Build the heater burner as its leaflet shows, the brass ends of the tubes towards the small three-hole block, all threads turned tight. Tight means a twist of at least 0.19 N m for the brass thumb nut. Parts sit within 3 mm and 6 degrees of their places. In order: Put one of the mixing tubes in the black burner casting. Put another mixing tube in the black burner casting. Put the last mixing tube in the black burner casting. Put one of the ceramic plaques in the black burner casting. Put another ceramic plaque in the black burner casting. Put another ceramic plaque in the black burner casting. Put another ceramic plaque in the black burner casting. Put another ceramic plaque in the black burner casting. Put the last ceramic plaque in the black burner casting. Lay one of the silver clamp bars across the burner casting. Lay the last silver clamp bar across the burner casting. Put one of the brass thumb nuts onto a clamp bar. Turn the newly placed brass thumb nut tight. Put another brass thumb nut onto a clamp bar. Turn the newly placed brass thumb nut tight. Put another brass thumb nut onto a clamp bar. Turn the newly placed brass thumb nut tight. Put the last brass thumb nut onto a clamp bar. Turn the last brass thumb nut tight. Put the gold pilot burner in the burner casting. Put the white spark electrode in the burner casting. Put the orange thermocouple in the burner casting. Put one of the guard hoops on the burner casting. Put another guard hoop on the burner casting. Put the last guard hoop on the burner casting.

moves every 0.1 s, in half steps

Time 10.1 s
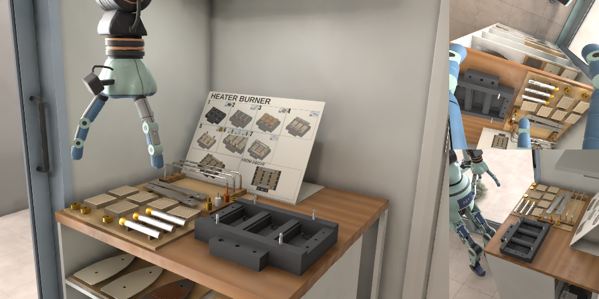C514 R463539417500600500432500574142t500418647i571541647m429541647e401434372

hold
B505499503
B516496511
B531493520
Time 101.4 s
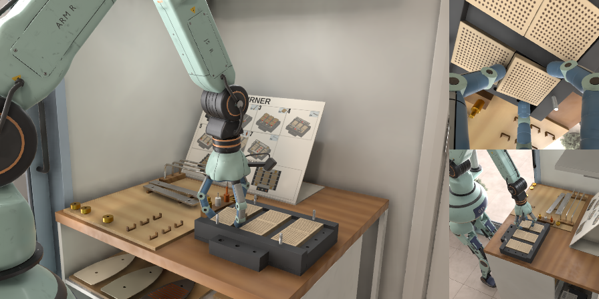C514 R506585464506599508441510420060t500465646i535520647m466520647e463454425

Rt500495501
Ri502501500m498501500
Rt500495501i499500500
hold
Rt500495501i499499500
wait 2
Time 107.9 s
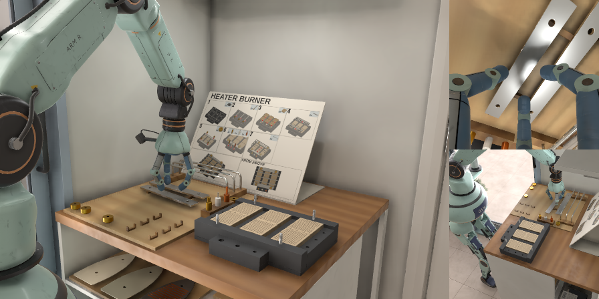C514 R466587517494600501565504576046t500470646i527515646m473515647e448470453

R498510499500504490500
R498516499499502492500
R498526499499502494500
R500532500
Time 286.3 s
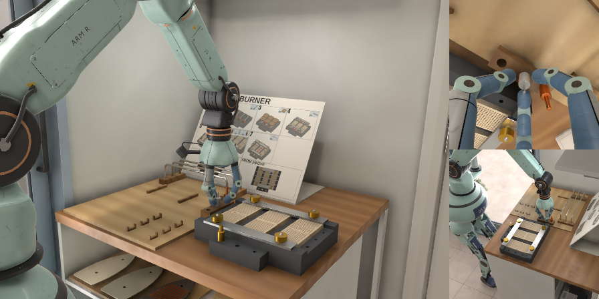C514 R499587493500600500553500585024t500480647i517510647m483510647e462465441

hold
Rt500505500i496497500m504498500
Rt500505500i495497500m504497500
Rt500505500i495498500m504497500
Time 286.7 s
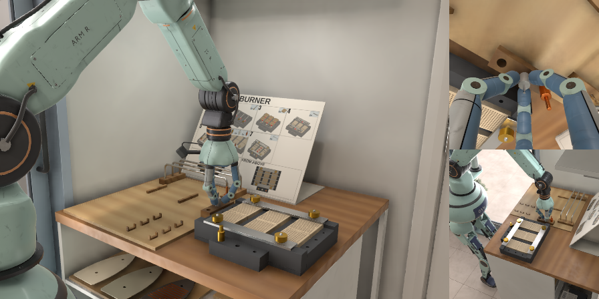C514 R499587493500600500553500585013t500486647i513507647m487507647e462465441

Rt500505500i495498500m504497500
Rt500502498i497498498m503498498
Rt500505496i493495495m507496495
Rt500508495i489493493m511494493
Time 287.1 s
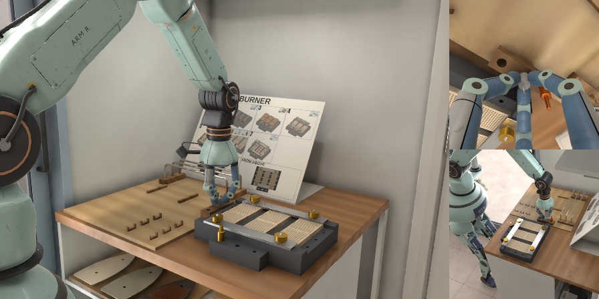C514 R499587493500600500553500585011t500487646i512506647m488506646e462465441

Rt500509496i488493493
hold
hold
R500484500
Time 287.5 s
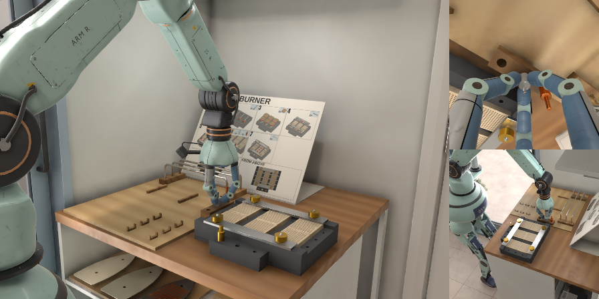C514 R499587493500600500553500585010t500487646i512506647m489506646e462465441

R500468497
R502460484
R506464467
R512468443499502502500
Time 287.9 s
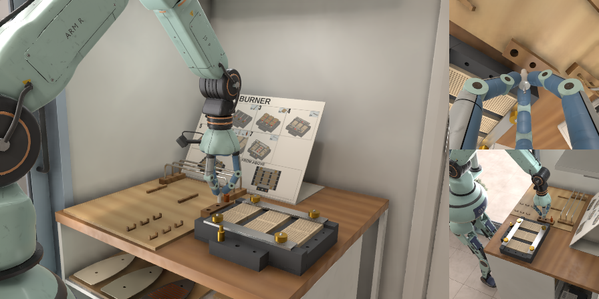C514 R500579488500600500553500585010t500487646i512506647m489506646e460460436

R515474420499504502500
R518480407500504500500
R519482402500504500500
R519484402497504500500
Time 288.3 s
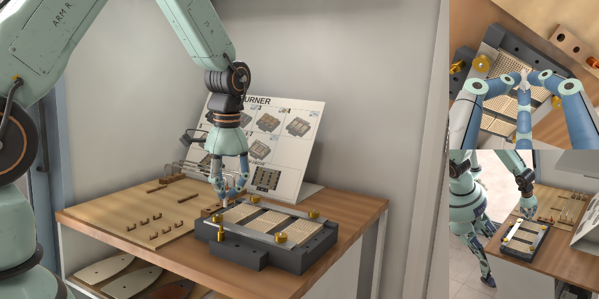C514 R504574467500600501556499583010t500487646i512506647m489506646e459452425

R519484402497504500500
R517486404498504499500
R519490405498504499500
R518504410497504500500
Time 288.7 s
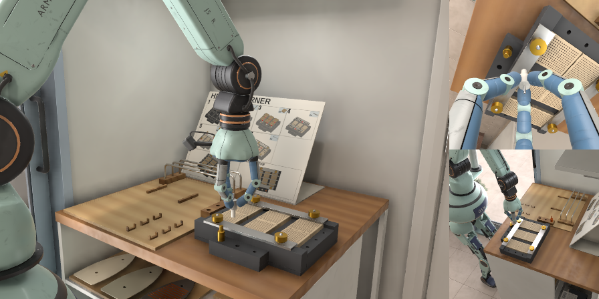C514 R508572446500600500558500581010t500487646i512506647m489506646e457446414

R515522423497504500500
R510534449
R504538475
R502526491
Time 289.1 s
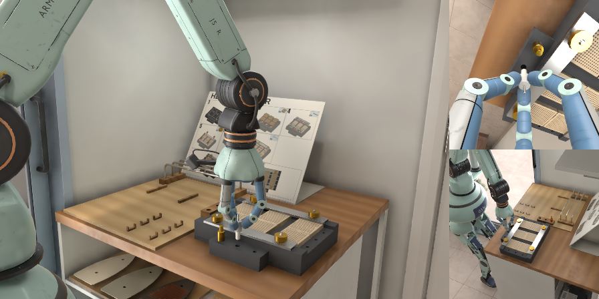C514 R509579437500600500560500580010t500487646i512506647m489506646e461447412

R501510498
hold
hold
R498502499503500500500
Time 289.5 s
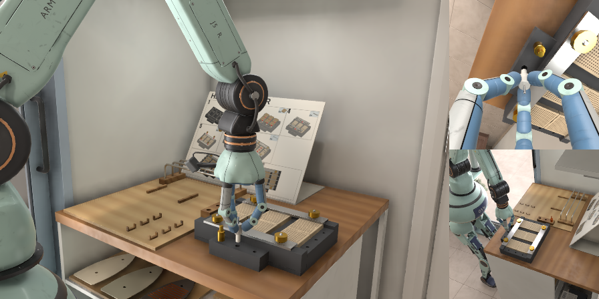C514 R509580437500600500560500580010t500487646i512506647m489506646e462448413

R498506499504502501500
R498508499
R499510502
R499512502
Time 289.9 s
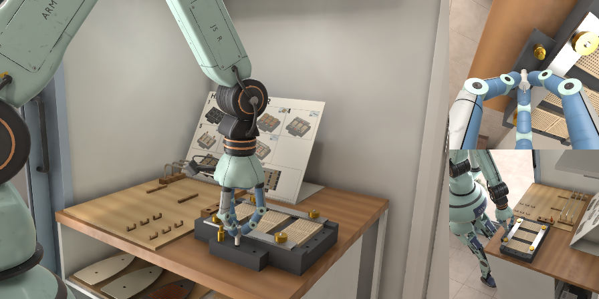C514 R509581437500600501560499580010t500487646i512506647m489506646e463448413

R500514500
hold
hold
R500500500
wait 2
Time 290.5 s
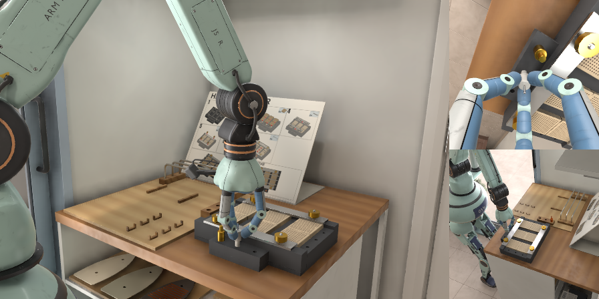C514 R509583437500600501560499580010t500487646i512506647m489506646e464449413

R500502500
R500510500
R500518500t500506497i492494495m508496496
R500514500t500502499i497498499m503499499
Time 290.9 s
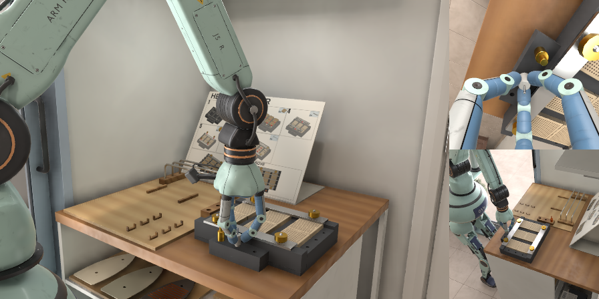C514 R509586437500600501560499580010t500487646i512506647m489507646e466450414

Rt500499500i501501500m499501500
Rt500497500i503502500m497502500
Rt500497500
Rm498501500
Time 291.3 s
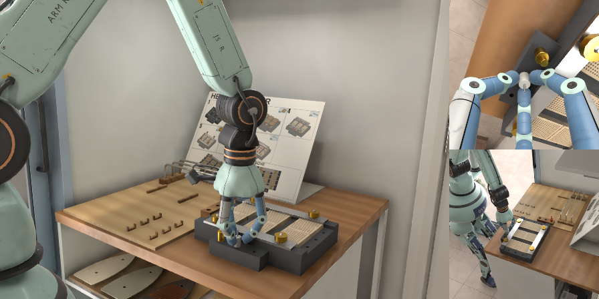C514 R509586437500600501560499580016t500484646i514508647m486508646e466451414

Rt500498500
Ri501501500
hold
Rm499500500
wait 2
R498478506
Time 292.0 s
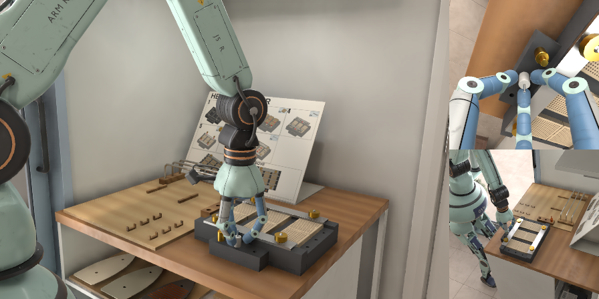C514 R509585437500600501560499580019t500483646i515509647m485508646e466451414

R498456516
R497450539500498500500
R496456563t500497500i502501500m497502500
R494472582
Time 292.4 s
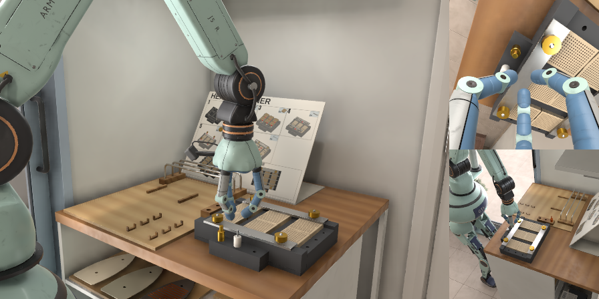C514 R508575447500600501560499580021t500481646i516509647m484509646e460447414

R494484592i502501500
R493492596m499501500
R493496596
R494498597500498500500
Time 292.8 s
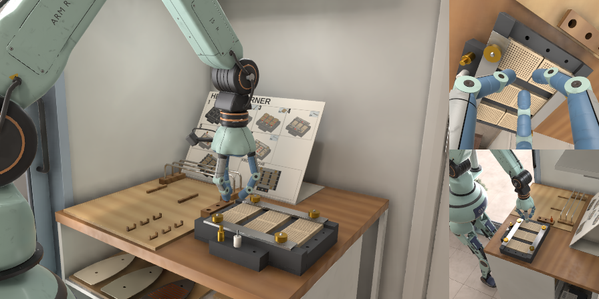C514 R507573468500600500559500580025t500480646i517510647m482510646e460451423

R493498596
R491498598
R491500595
R493504586
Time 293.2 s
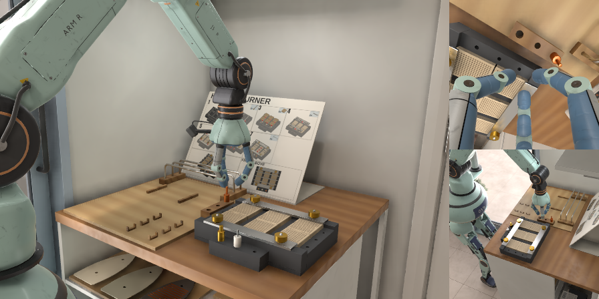C514 R505573489500600500559500581025t500480646i518510647m482510646e461458433

R495510577
R497520559
R499526537
R498518516
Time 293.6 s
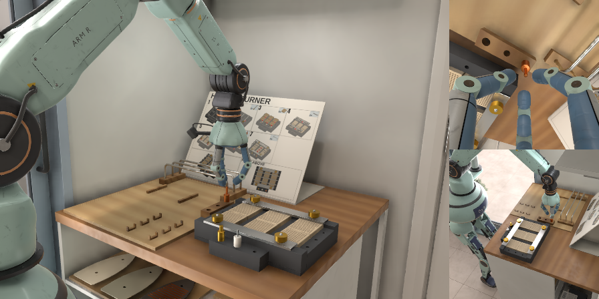C514 R505577500500600500559500581025t500480646i518510647m482510646e462466441

R499506504500498500500
hold
hold
R500512500
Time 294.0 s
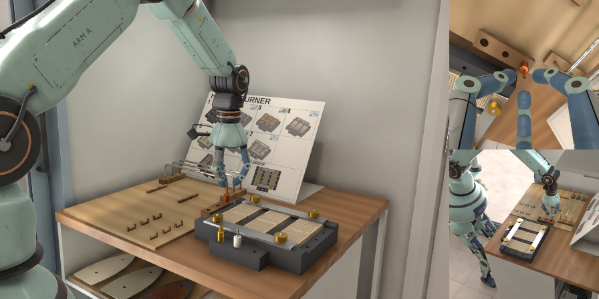C514 R505578500500600500558500581025t500480646i518510647m482510646e462466442

R498524499
R498528499
R498528499
R500528500
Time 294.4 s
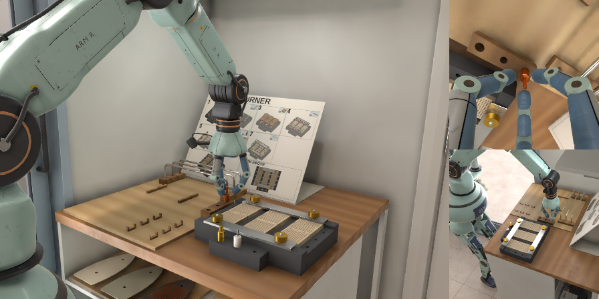C514 R504584500500600500558500581025t500480646i518510647m482510646e464469443

R500526500
R500516500
hold
hold
Rt500505500i495497500m504498500
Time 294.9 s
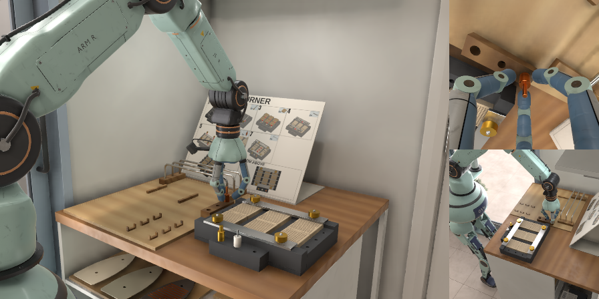C514 R504587500500600500558500581025t500480646i518510647m482510646e464470444

hold
Rt500505500m504498500
Rt500505500i495497500m504498500
Rt500505500i495497500m504498500
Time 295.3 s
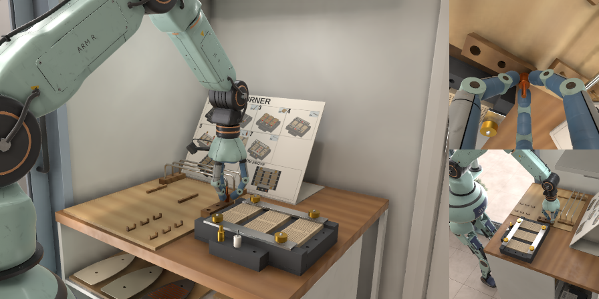C514 R504587500500600500558500581014t500485647i513507647m486508646e464470444

Rt500505500i495497500m504497500
Rt500502499i497498498m502498499
Rt500504497i493496495m507496496
Rt500508495i489493492m511494493
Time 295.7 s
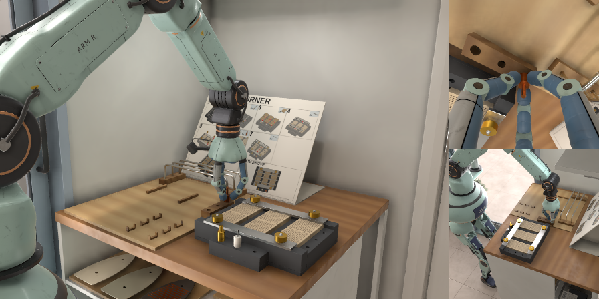C514 R504587500500600500558500581011t500487647i511506647m487507647e464470444

Ri488494493m511494493
Ri489494494m510494494
hold
hold
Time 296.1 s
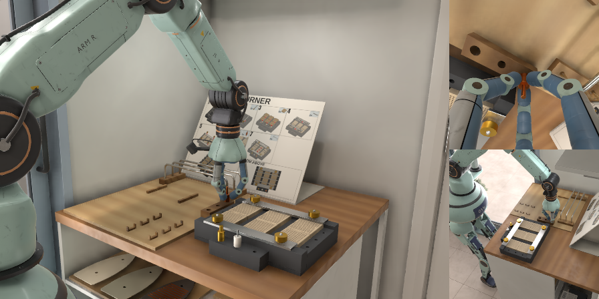C514 R504587500500600500558500581010t500487646i511506646m488507646e464470444

R500482500
R501464498
R502452488501502498500
R506450474
